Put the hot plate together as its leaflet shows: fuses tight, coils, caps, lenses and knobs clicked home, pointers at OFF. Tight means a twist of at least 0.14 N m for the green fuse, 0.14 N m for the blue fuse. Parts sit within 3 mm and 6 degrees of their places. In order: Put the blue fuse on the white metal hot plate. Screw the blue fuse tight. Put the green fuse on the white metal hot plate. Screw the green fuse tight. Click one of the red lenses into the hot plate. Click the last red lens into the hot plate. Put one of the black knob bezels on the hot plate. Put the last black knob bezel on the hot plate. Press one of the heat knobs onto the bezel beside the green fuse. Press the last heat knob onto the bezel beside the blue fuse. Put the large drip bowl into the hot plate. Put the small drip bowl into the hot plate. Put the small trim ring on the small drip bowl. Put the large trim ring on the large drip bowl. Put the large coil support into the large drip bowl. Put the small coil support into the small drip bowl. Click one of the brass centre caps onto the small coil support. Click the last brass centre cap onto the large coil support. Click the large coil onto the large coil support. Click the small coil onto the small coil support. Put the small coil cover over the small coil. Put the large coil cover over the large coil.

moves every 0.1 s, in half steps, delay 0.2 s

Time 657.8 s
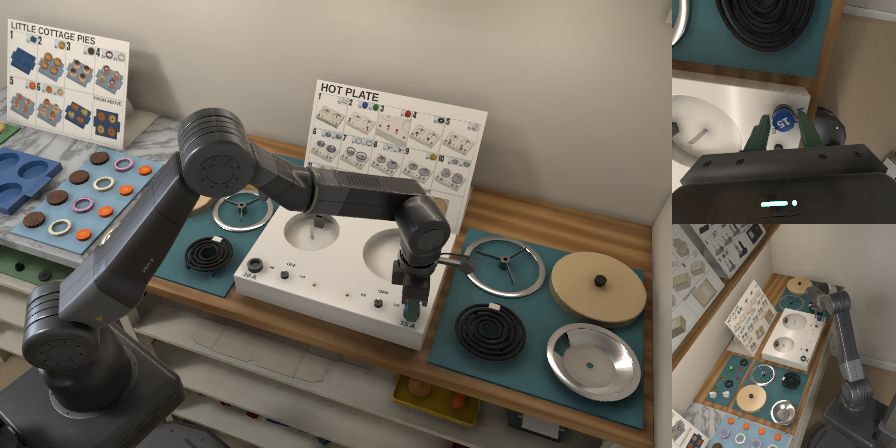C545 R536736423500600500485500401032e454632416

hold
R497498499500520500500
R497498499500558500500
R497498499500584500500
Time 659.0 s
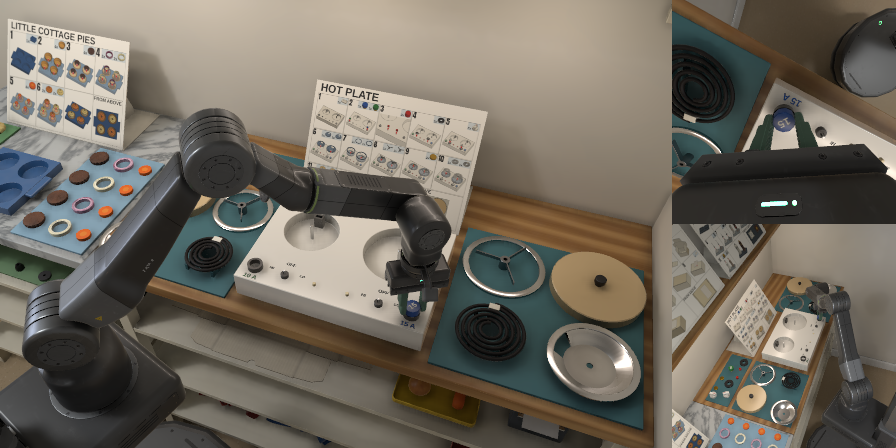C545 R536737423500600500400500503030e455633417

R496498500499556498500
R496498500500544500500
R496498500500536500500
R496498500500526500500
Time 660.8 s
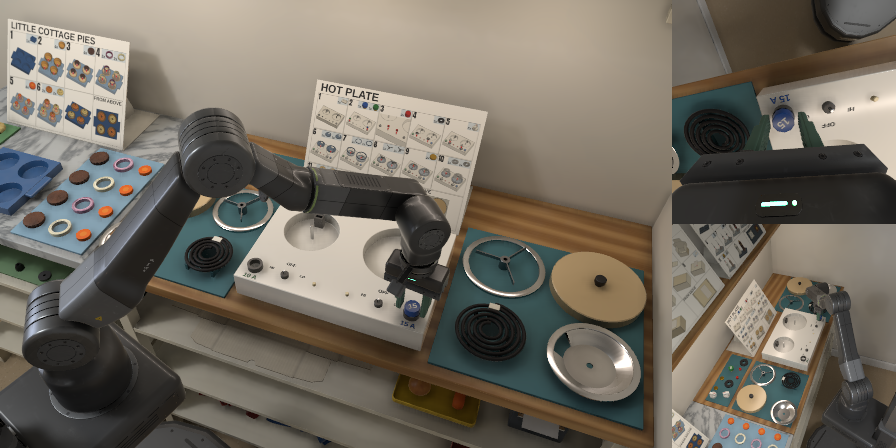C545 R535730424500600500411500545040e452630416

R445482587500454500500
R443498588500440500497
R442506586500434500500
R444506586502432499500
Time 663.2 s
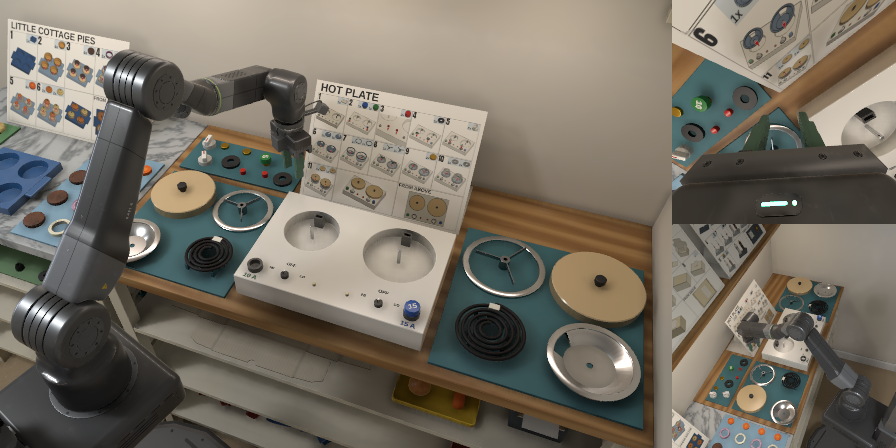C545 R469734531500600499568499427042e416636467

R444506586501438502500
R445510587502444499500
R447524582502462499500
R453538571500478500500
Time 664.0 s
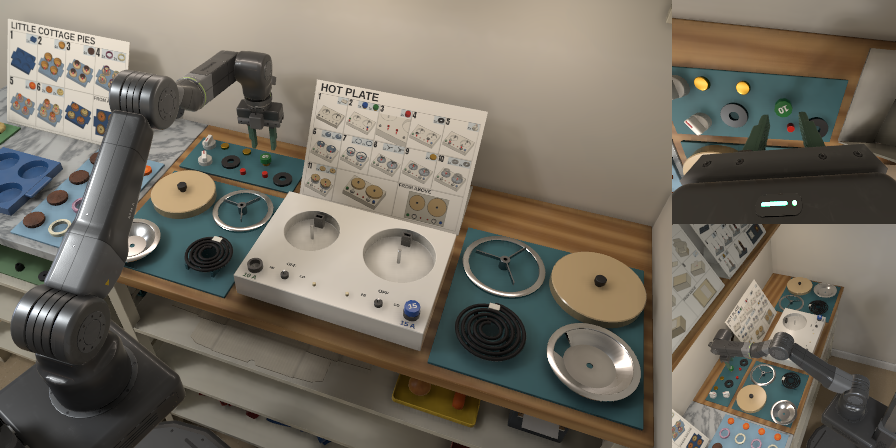C545 R449744563500600499598499481042e408656485

hold
hold
hold
hold
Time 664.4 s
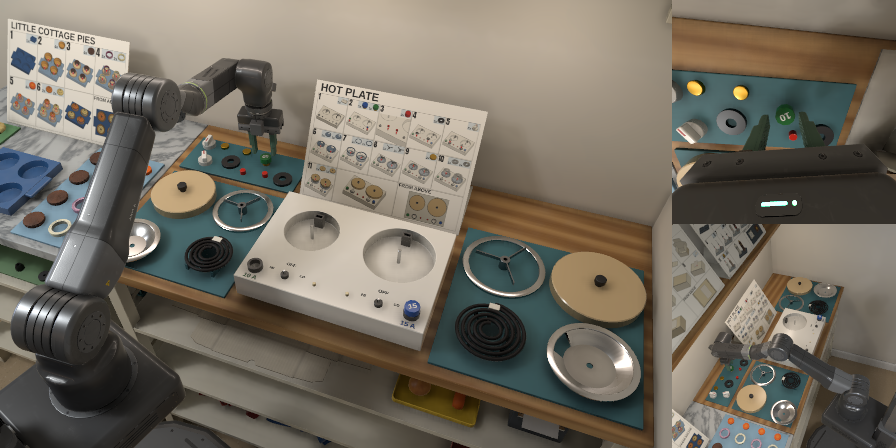C545 R449747563500600500598500481042e408656485

R503498497
hold
hold
R500498496
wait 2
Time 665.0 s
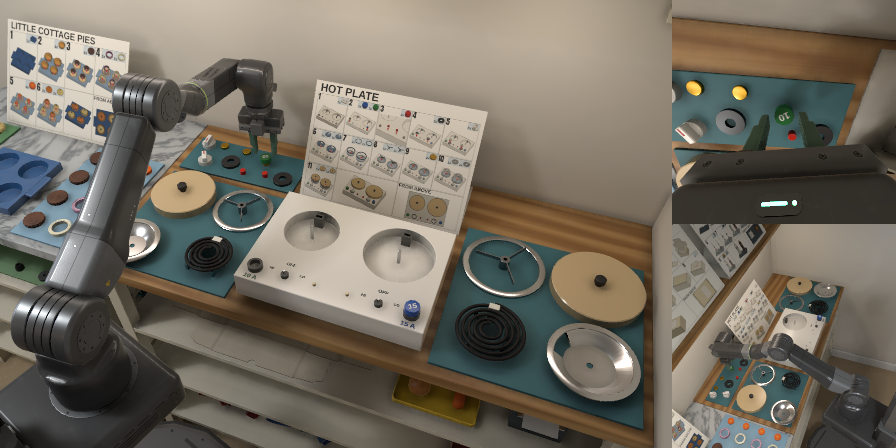C545 R449747562500600500598500481042e408656485

R500514496
R500528496
R500528496
R499514498
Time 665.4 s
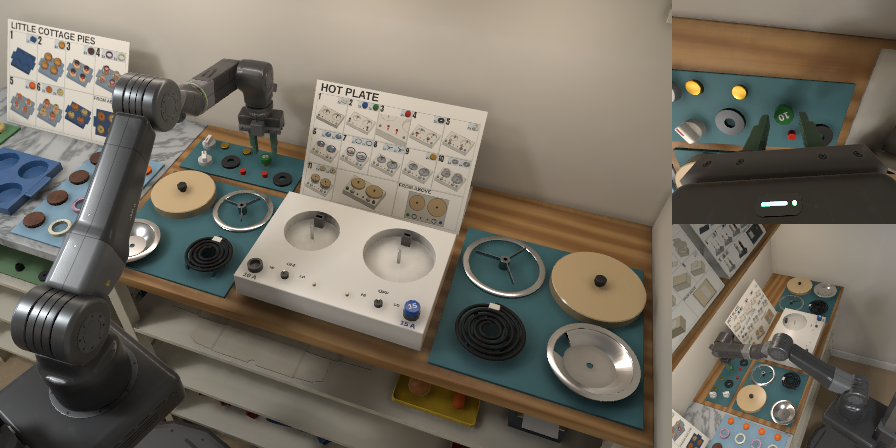C545 R449749562500600500598500481042e409657486

R498506496
hold
hold
R501496497500500500460
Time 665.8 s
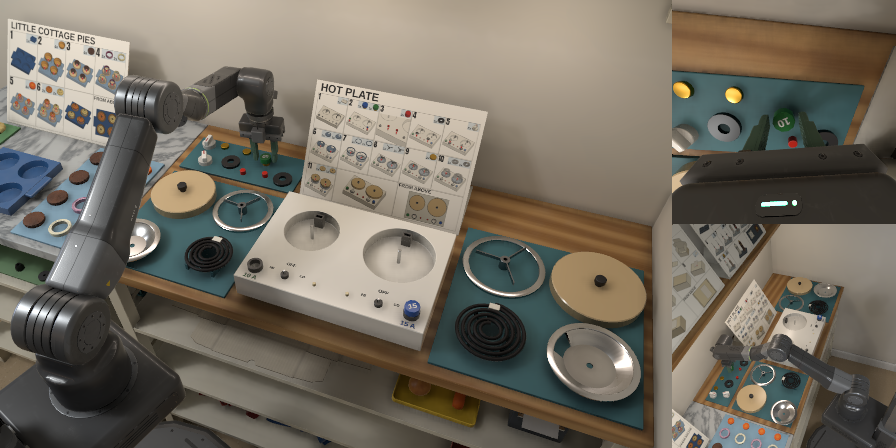C545 R449753562500600500598500481042e409658486

R501496497500500500460
R501498497500500500460
hold
R499498498500500500490
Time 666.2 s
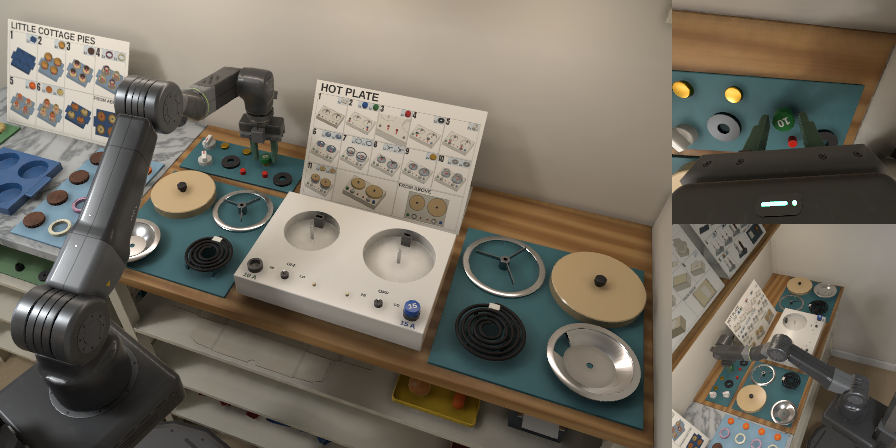C545 R449752562500600500598500481030e409658486

R499498498500500500490
R499498498500500500490
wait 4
R501482497
R501464497
R501446497
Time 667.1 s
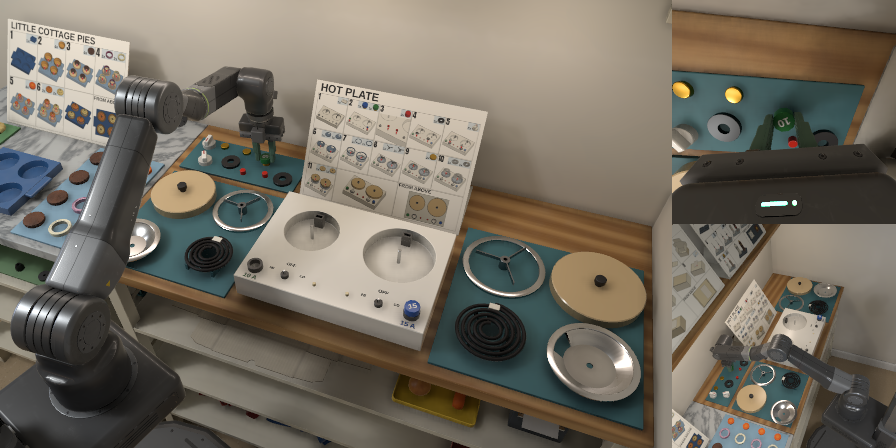C545 R449751562500600499598500481030e409658486

R499442498
R498462496
R498486496
hold
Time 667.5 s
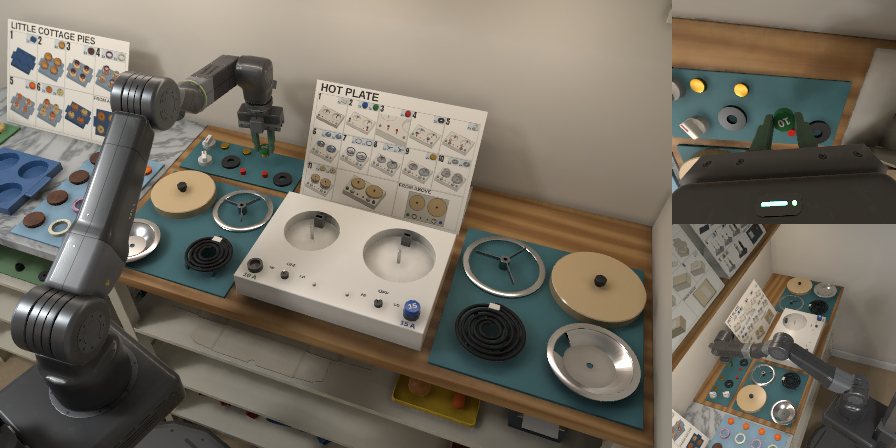C545 R449742562500600500598500481030e408653484

hold
R503492464502494499500
R503484429502484499500
R505476407500464500500
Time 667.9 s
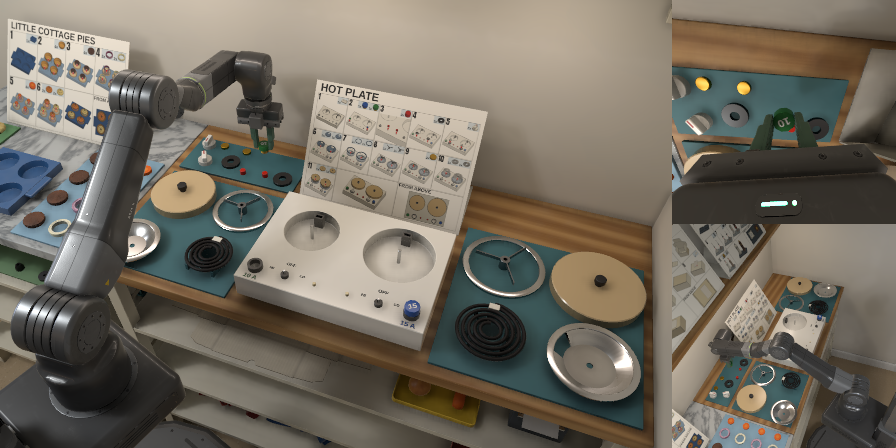C545 R449741560500600500599500483030e408651482

R504480405498446501500
R504482405498436501500
R504480405500434500500
R503480406500434500500
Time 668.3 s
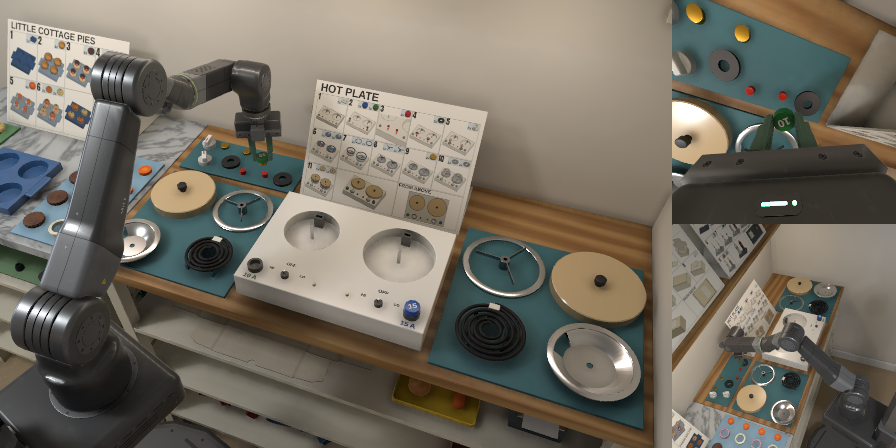C545 R450737538500600500597500524030e408635470

R503480408499434498500
R505480407497432499500
R503480408498432501500
R503480408500434500500
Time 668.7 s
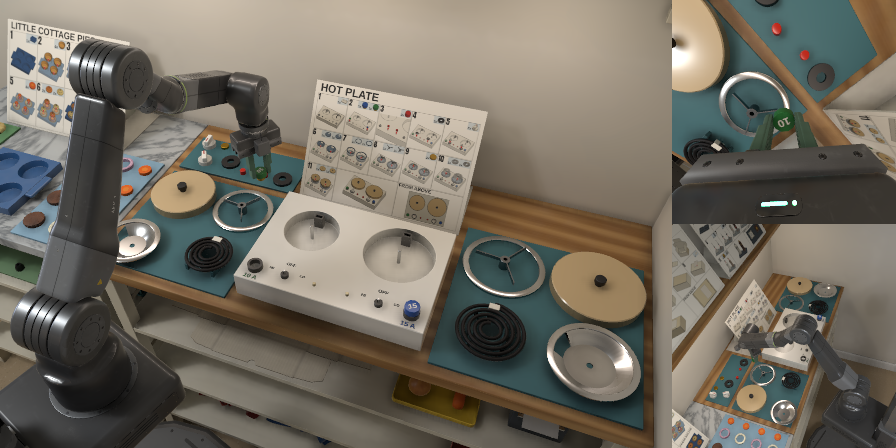C545 R451733518500600500573500568030e406623457

R503480408500434500500
R503480408500432500500
R503482408498432501500
R503482408497432499500
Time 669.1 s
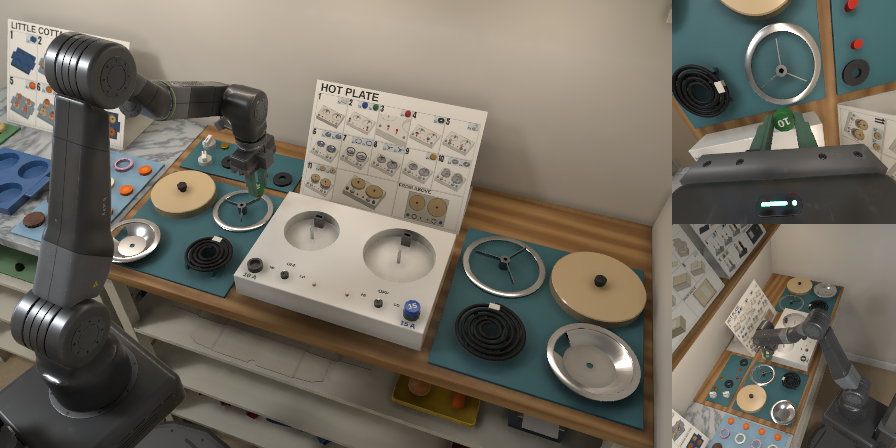C545 R452729499500600501532499595030e405615444

R503480408499432498500
R503480408500434500500
R503480408500434500500
R503482408498432501500
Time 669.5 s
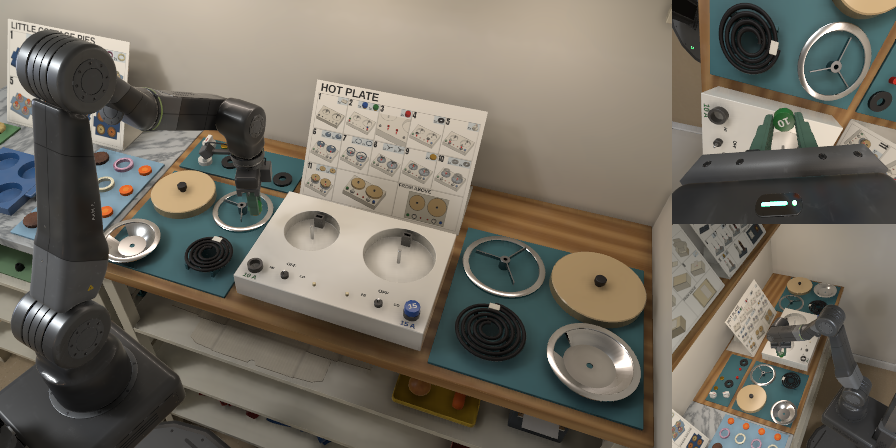C545 R453725482500600501489499599030e402608430

R503484406497436499500
R504498403499452498500
R502514410500470500500
R502532443500486500500
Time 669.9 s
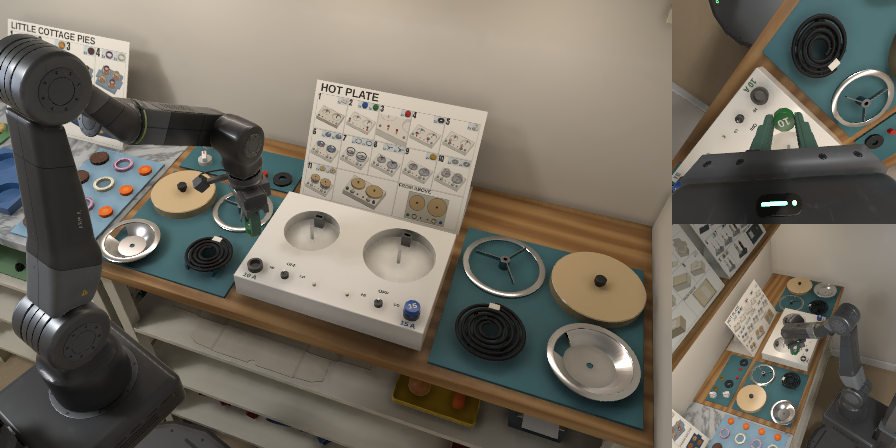C545 R454724459500600501446500584030e398604418

R500542478
R499530498
hold
R500498500500500500500
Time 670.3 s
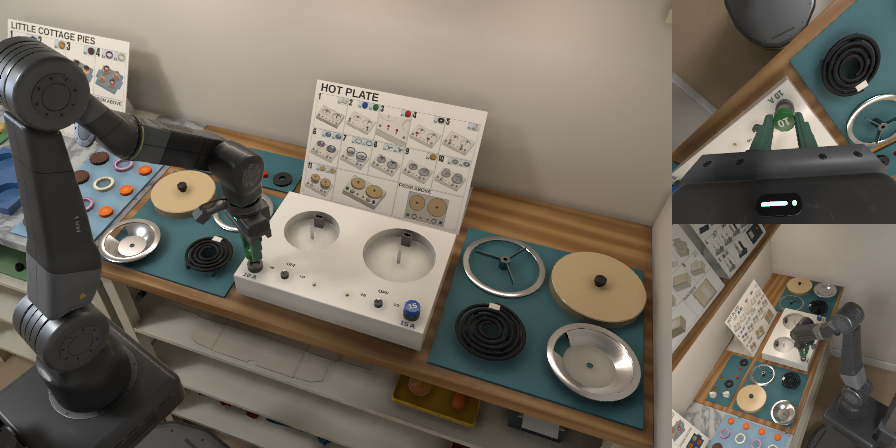C545 R454730455500600500443500582030e401605418

R499498498
hold
R498508501
R499516503
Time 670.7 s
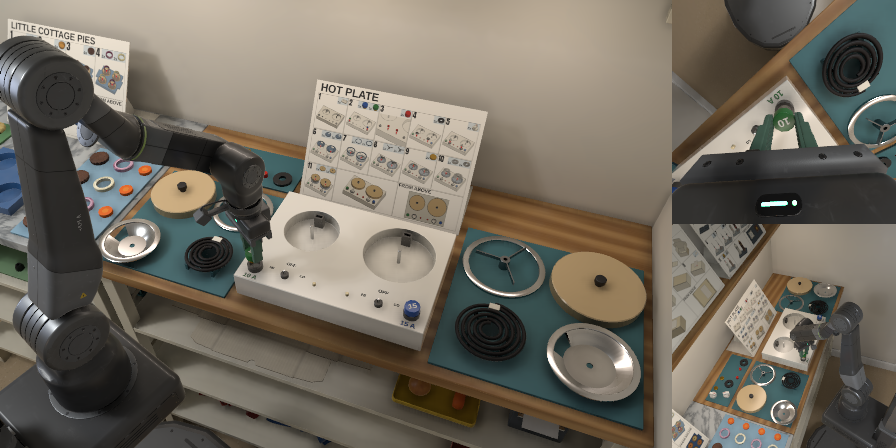C545 R454730455500600500442500582030e401605419

R499516503
R500512500
R499508498
R499508498
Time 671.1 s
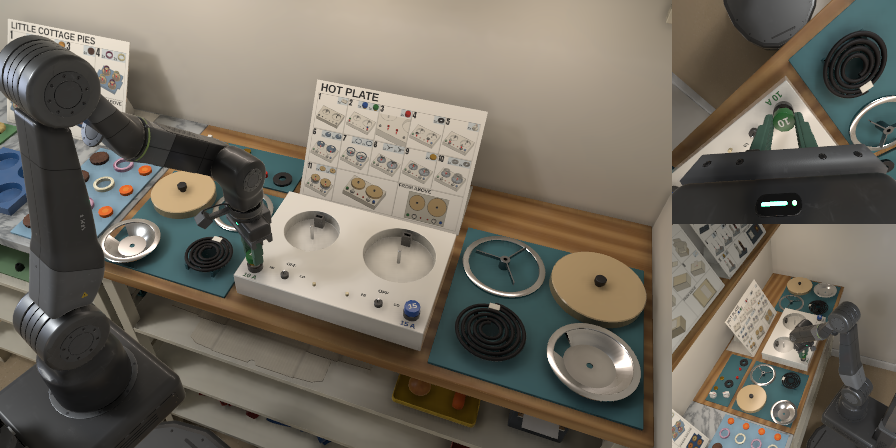C545 R454733455500600500442500582030e403605421

hold
R497502499
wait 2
R497502499500544500500
R497502499500588500500
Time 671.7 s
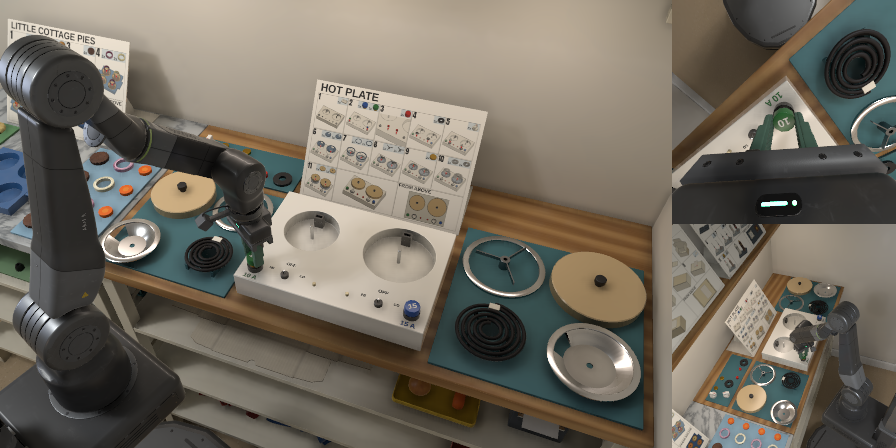C545 R454734455500600500443500582030e403606421

R497502499500606500500
R497502499500608500500
R497502499500610500500
R497502499500610500500
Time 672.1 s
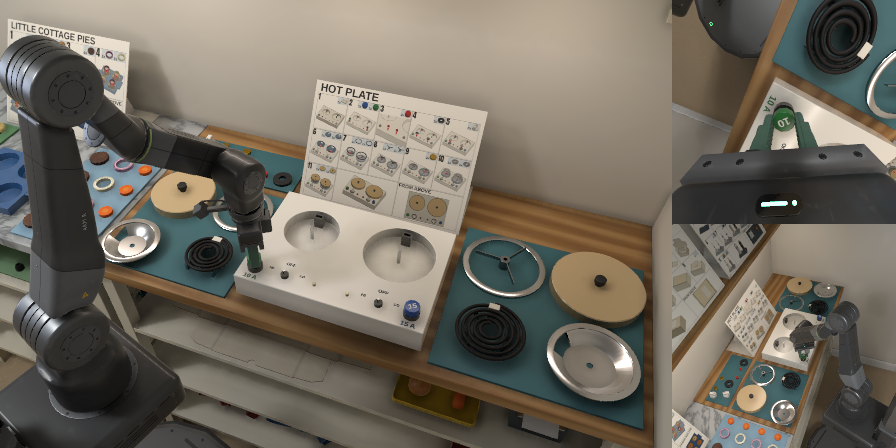C545 R454734455500600500509500600030e403606421

R497502499500610500500
R498502501500610500500
R498502501500610500500
R498502501502608499500
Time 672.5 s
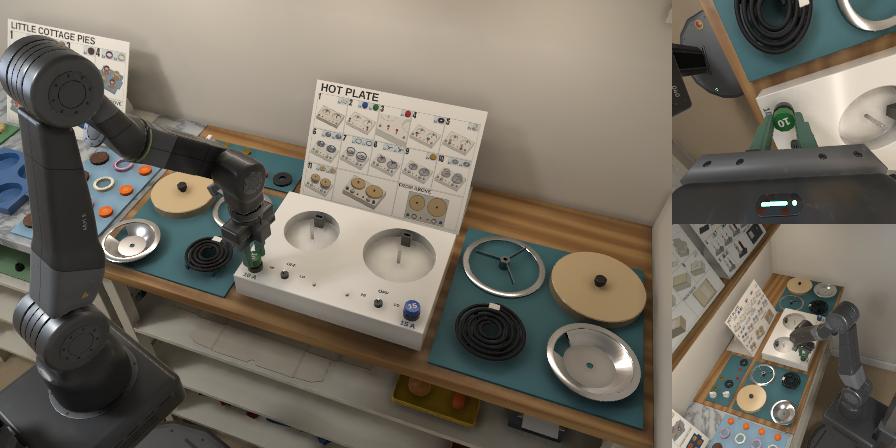C545 R454734455500600500571500570030e403606421

R498502501502608499500
R498502501500610500500
R498502501500610500500
R498502501502610499500
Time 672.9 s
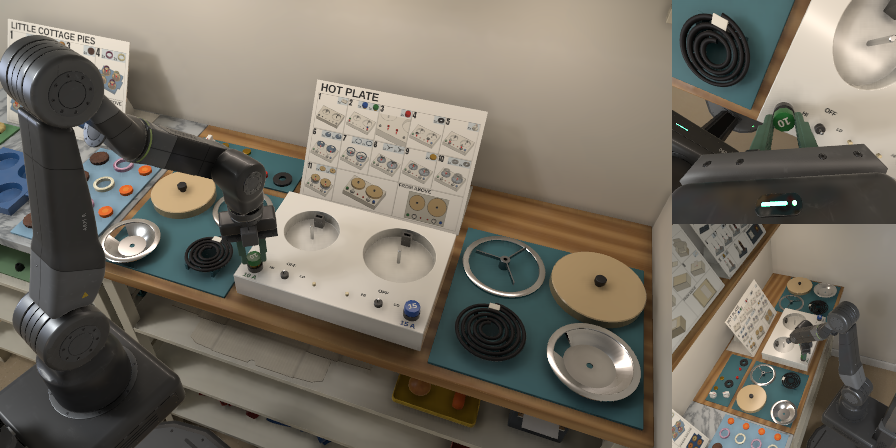C545 R454734455500600500600500498030e403606421

R498502501502610499500
R498502501500608500500
R500502500500608500500
R500502500502610499500
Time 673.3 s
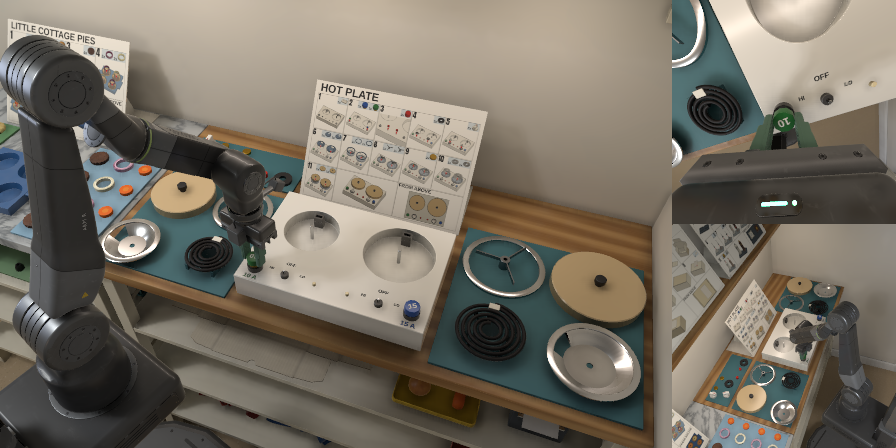C545 R454734455500600500568500427030e403606421

R500502500500610500500
R500502500500608500500
R500500500500608500500
R500500500500608500500
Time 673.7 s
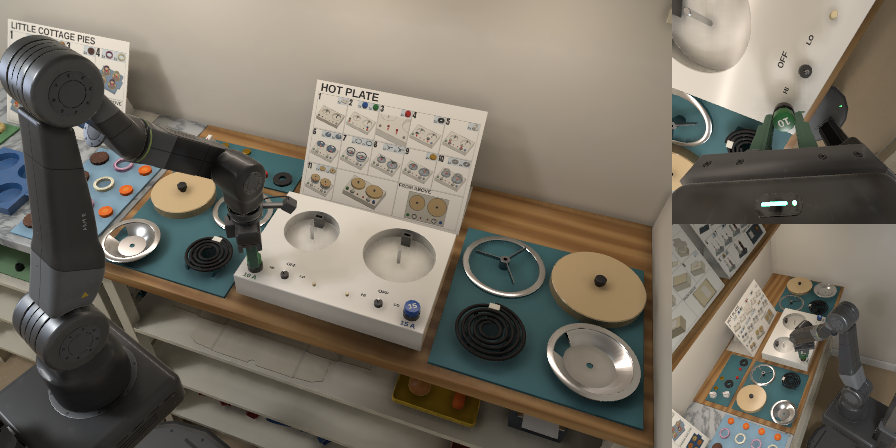C545 R454735455500600500485500401030e403606422

R500500500500608500500
R500500500500608500500
R499500498500608500500
R499500498500608500500
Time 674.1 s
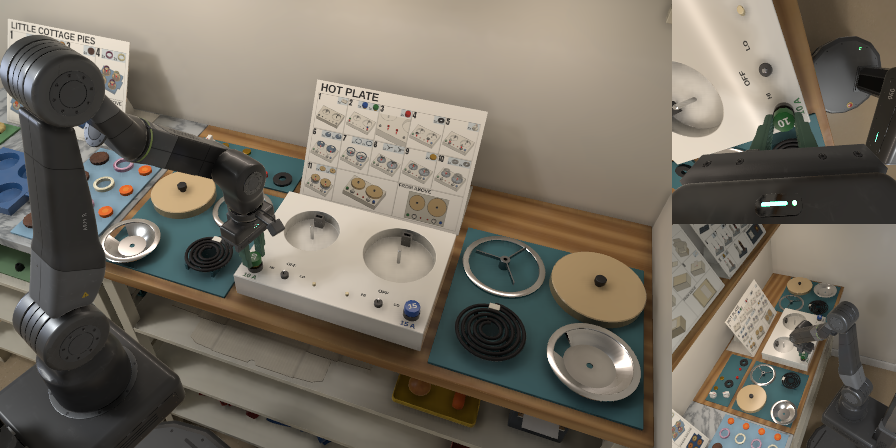C545 R454735455500600500419500442030e404606422

R499500498500608500500
R499500498500606500500
R499500498500594500500
R499500498500574500500
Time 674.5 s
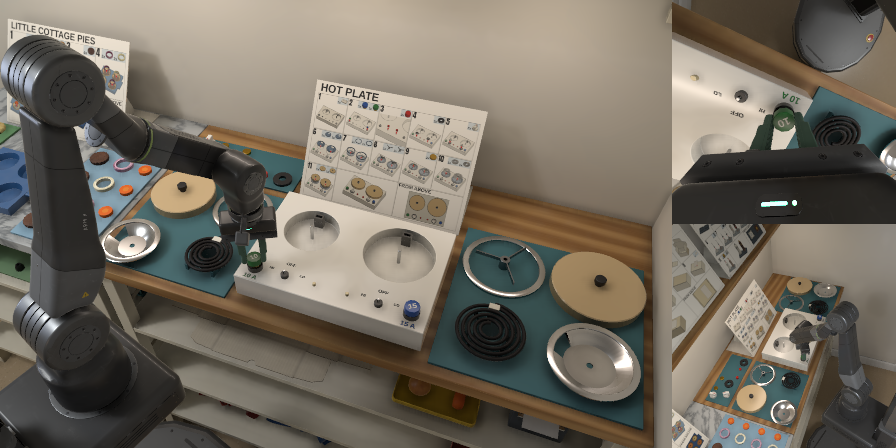C545 R454735455500600500401500517030e404606422

R497500499500542500500
R497500499500516500500
hold
hold
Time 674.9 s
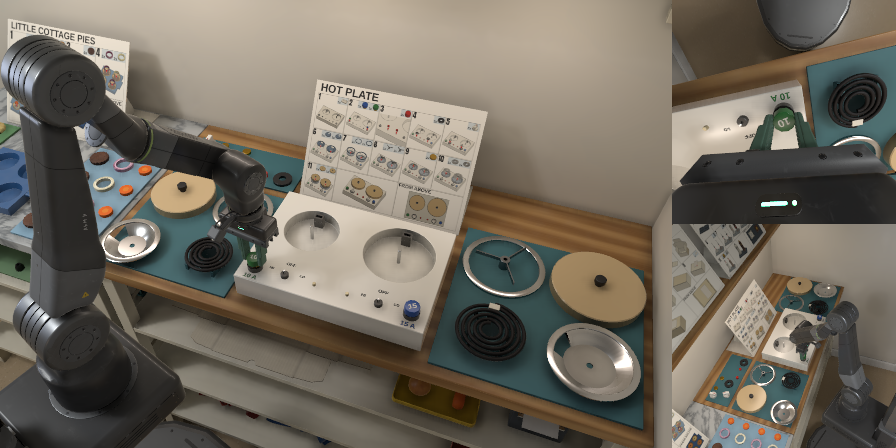C545 R454735455500600500413500550030e404606422

R497500499500500500515
R497500499500500500511
hold
hold
hold
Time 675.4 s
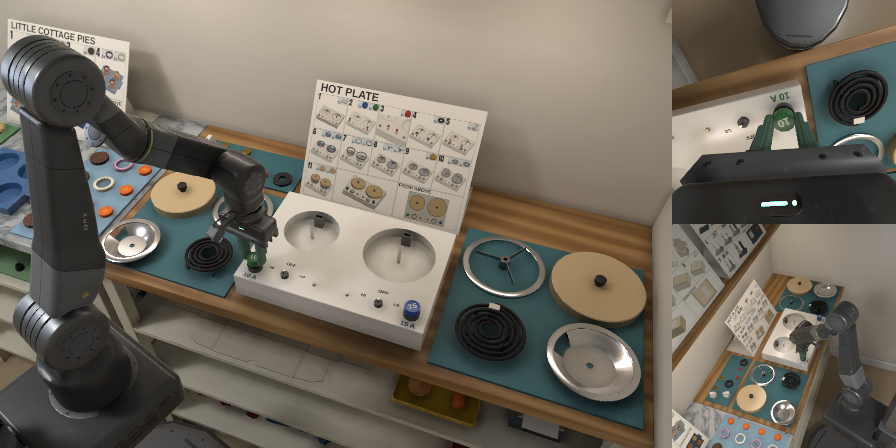C545 R454735455500600500414500550042e404606422

hold
R499498498500492500500
R499498498500454500500
R500500500500412500500
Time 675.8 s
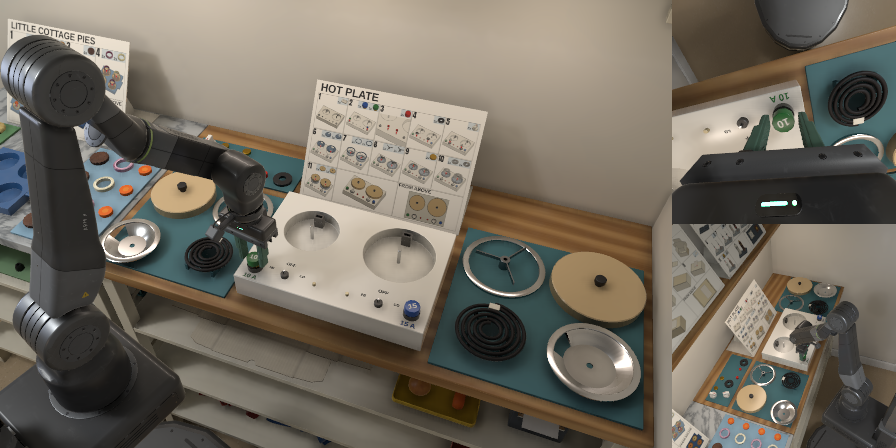C545 R454735455500600500412500548041e404606422

R500500500500392500500
R499498498500388500500
R499498498500388500500
R499500498500388500500
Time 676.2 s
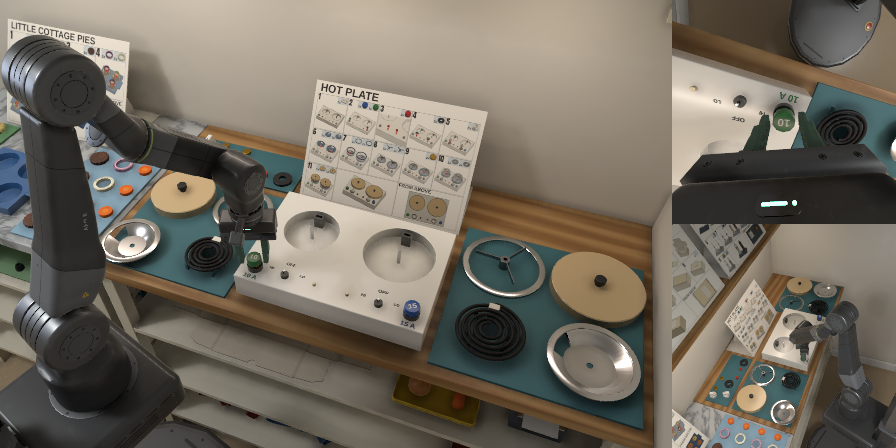C545 R454735455500600500405500468041e404606422

R500500500500388500500
R499498498500388500500
R499498498500388500500
R497500499500388500500
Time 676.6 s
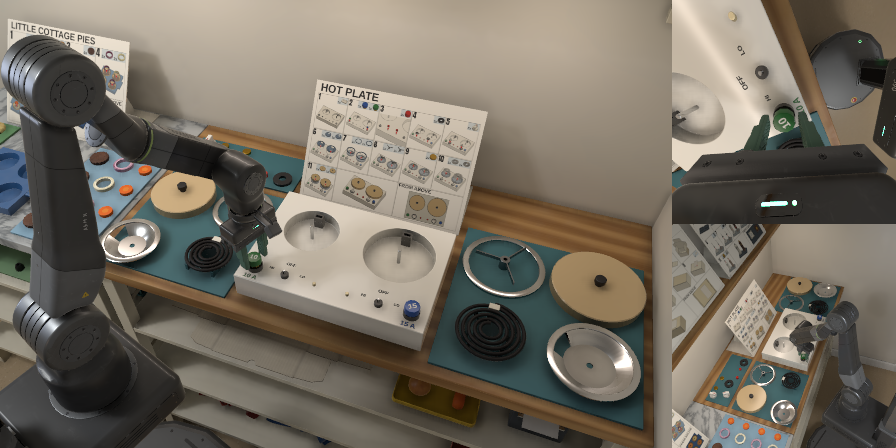C545 R454735455500600500450500413041e404606422

R498500501500388500500
R500500500500386500500
R499498498500386500500
R499498498500388500500
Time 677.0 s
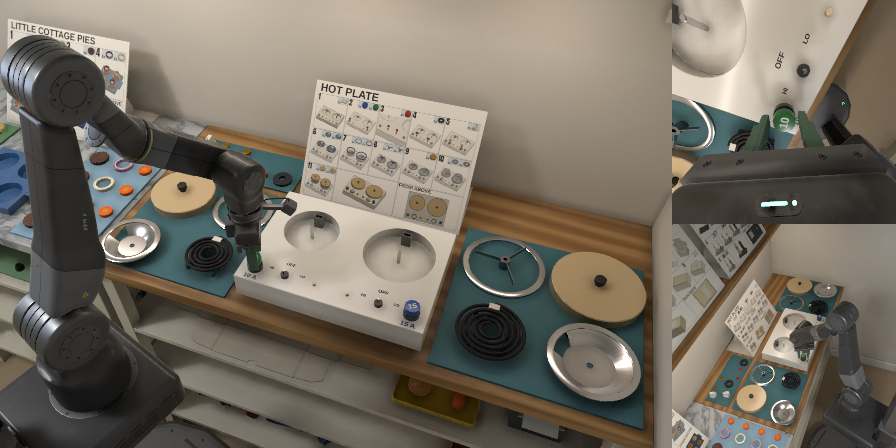C545 R454735455500600500540500409041e404606422

R499498498500388500500
R500500500500388500500
R499500498500388500500
R499500498500388500500
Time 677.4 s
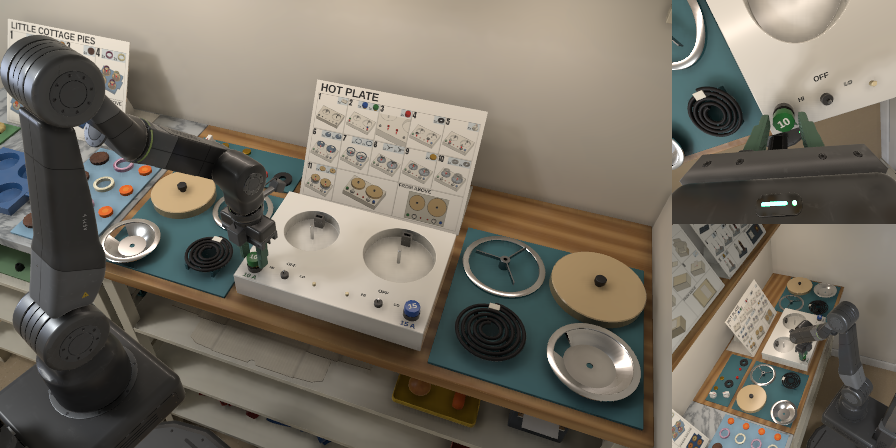C545 R454735455500600500591500458041e404606422

R497498499499388498500
R498498501499388498500
R499498498500388500500
R499500498500388500500
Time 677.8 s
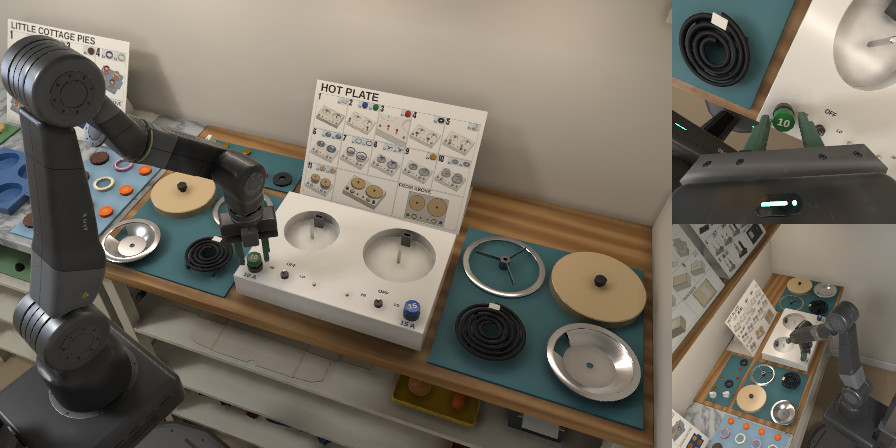C545 R454735455500600500592500539041e403606422

R499500498500388500500
R500500500500388500500
R500498500500388500500
R499498498500390500500
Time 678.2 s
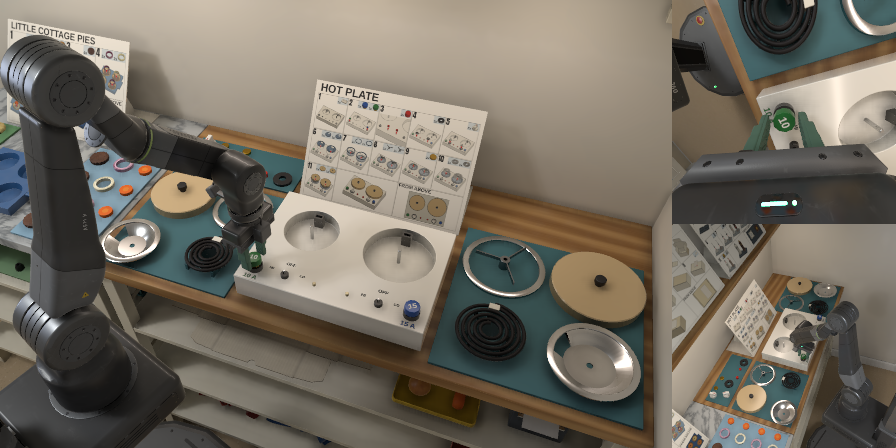C545 R454735455500600500524500597041e404606422

R497498499500404500500
R497500499500426500500
R499500498500458500500
hold
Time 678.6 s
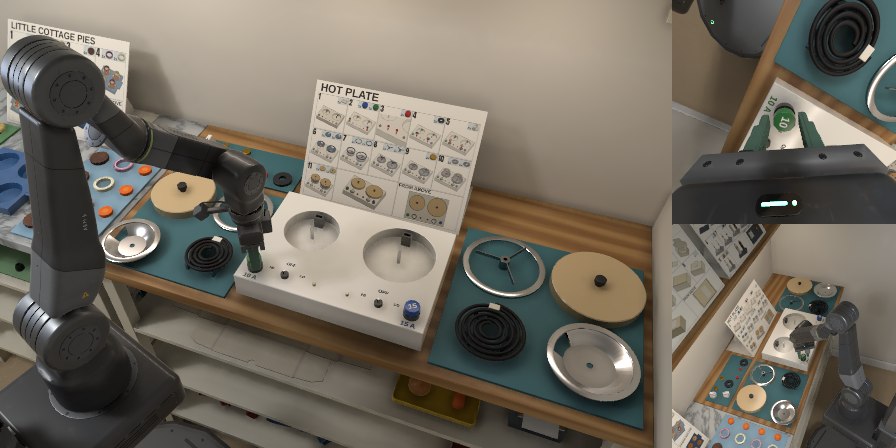C545 R454735455500600500462500592041e404606422

hold
R498498501500500500460
hold
hold
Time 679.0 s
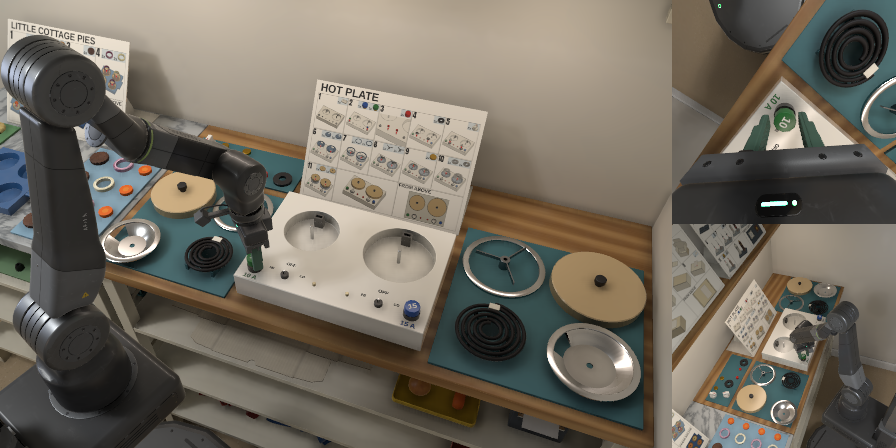C545 R454735455500600500459500591041e404606422

R499500498
hold
hold
R499500498500508500500
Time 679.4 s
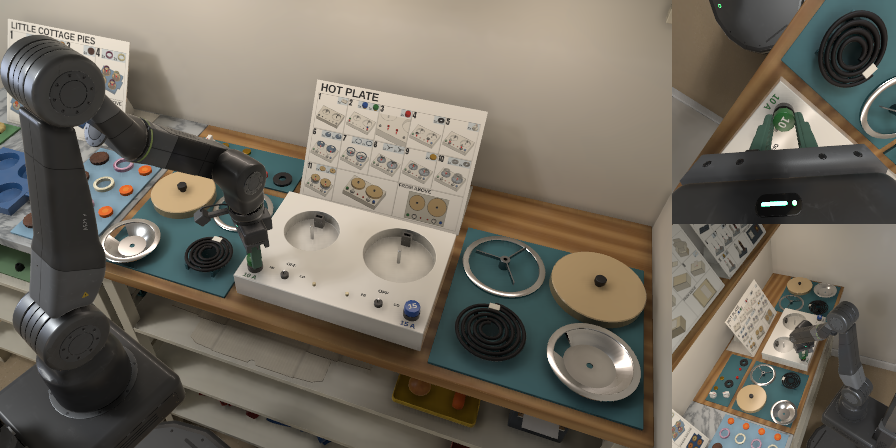C545 R454735455500600500459500591030e404606422

R499500498500546500500
R499500498500588500500
R499500498502608499500
R499500498500612500500
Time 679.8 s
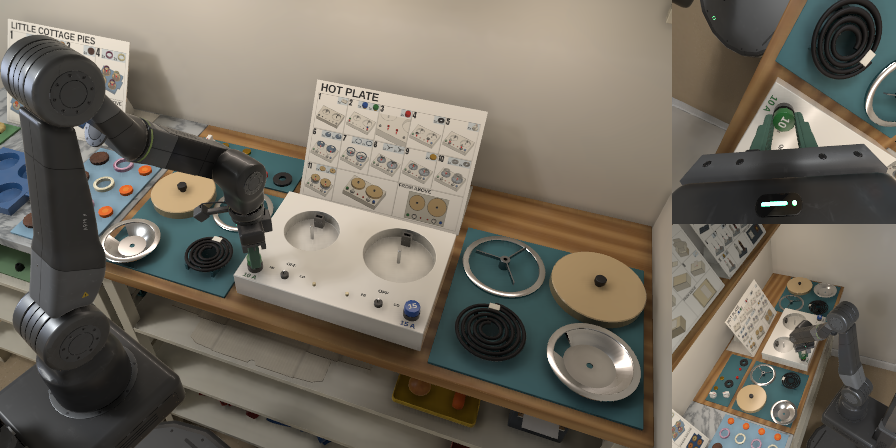C545 R454735455500600500501500600030e404606422

R499500498500612500500
R499500498500612500500
R499500498500612500500
R499500498500612500500
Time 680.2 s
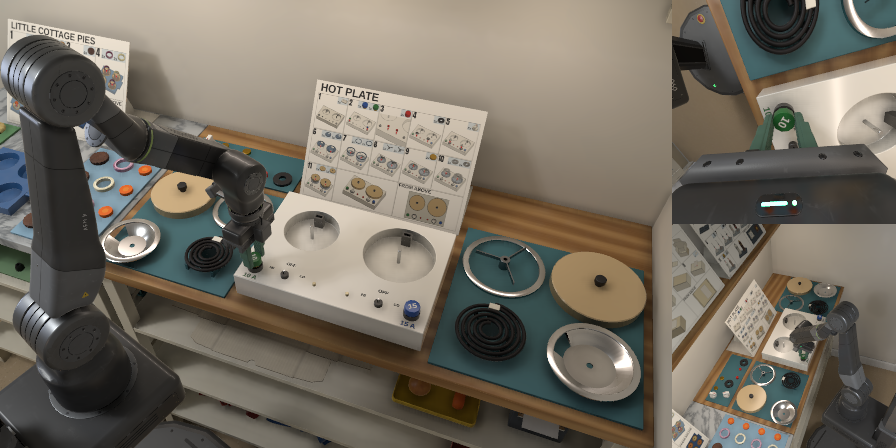C545 R454735455500600500567500574030e404606422

R499500498500612500500
R499500498500612500500
R499500498500612500500
R499500498500612500500
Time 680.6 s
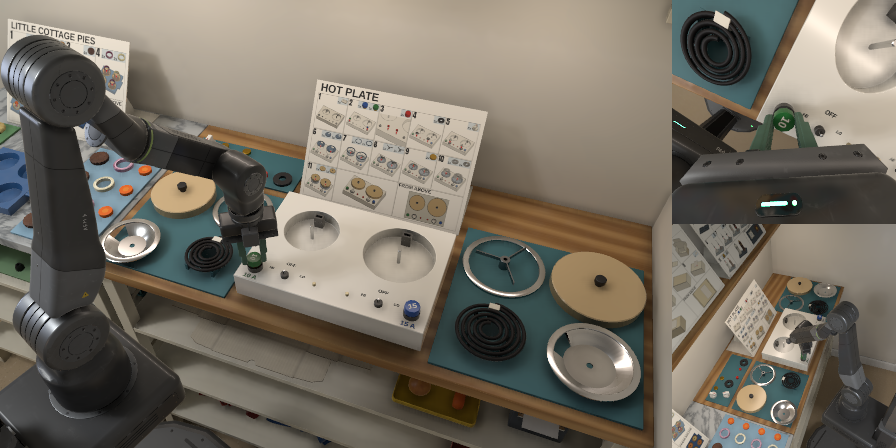C545 R454735455500600500600500490030e404606422

R499500498500614500500
R499500498500614500500
R499500498500612500500
R499500498500612500500
